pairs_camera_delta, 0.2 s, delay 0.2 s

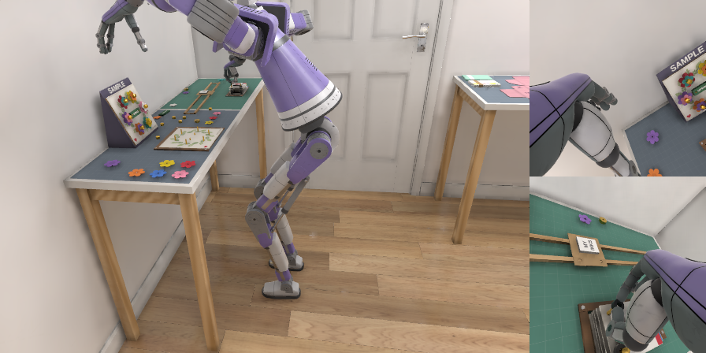R -174 -487 1921, 3 86 52, -68 -36 64, 3, tips 17 33 106, 18 59 108, 7 45 63, -10 43 56. L -410 -378 1084, 5 88 48, 98 4 -18, 96, tips 15 12 123, 21 -106 124, 4 -106 125, -13 -107 122. Base. Camera 1346, -5 -88 -48

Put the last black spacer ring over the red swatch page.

R: position x=+0 y=+3 z=+5 grip=-3 thumb thumb_x=+0 thumb_y=+5 thumb_z=-3 index index_x=+1 index_y=-7 index_z=-3 middle middle_x=+0 middle_y=+0 middle_z=+0 ring ring_x=+0 ring_y=+0 ring_z=+0 | L: position x=+0 y=+0 z=+0 | base forward=+0 left=+0 turn_left=+0.0
